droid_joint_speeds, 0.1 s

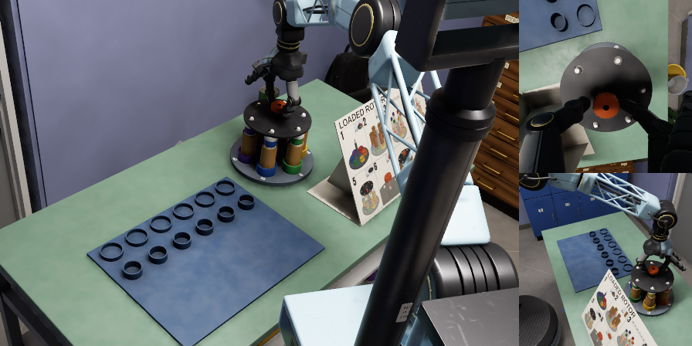R joints 5 62 11 56 -11 64 -10, 948 2 1064, 0 0 -100, 96 27 0, 52, tips 0 -39 176, 30 125 157, 0 36 178, -30 125 157. Torso joints 666. Camera -465 525 2007, 74 -26 -62, -25 -96 10

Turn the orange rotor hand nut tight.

[0.14, 0.10, 0.34, -0.15, -0.28, 0.19, -1.59, 0.66, 0.000, 0.000, 0.000, 0.000, 0.000, 0.000, 0.000, 0.000, 0.000, 0.000, 0.000, 0.000, -0.001]
